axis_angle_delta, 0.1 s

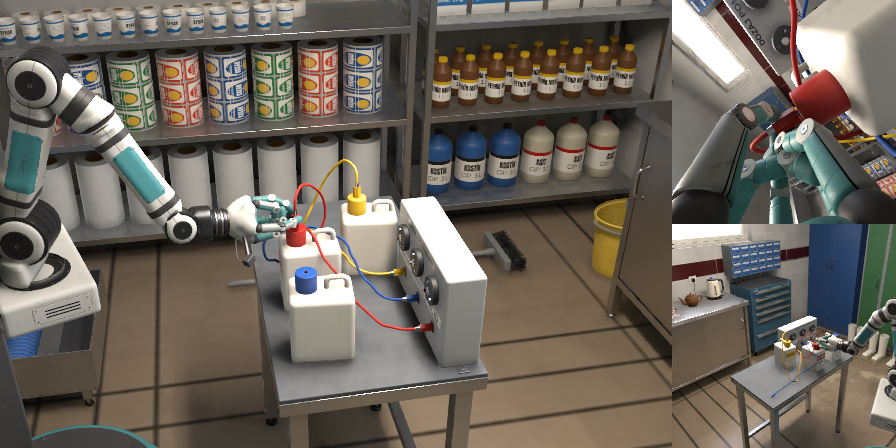R 590 -208 227, 98 -18 -10, 18 98 -2, 9, tips 0 -20 149, -15 4 116, 1 7 148, -11 3 143, 21 8 90. Base. Camera -87 -1579 1071, 43 75 -49, 86 -50 -1

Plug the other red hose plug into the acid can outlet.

position: -0.1 0.0 -1.0; rotation: 0.52 0.85 -0.03 1.0; gripper: 0.0; thumb: 0.0 2.6 -1.5; index: -0.2 0.3 -0.4; middle: -0.2 -1.0 -0.6; ring: 1.6 -1.1 -1.2; little: -0.1 -0.1 0.3
base: 0.0 0.0 0.0
